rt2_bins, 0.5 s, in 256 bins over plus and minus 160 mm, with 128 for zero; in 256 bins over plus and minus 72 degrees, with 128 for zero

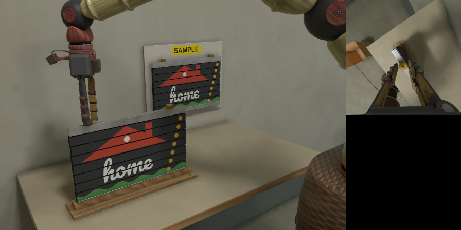R 729 301 288, 0 0 -100, 66 -75 0, 32. Base. Camera 20 820 538, 59 -76 -29, -80 -61 -2

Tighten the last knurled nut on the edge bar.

0 128 129 127 128 128 234 193 128 128 128
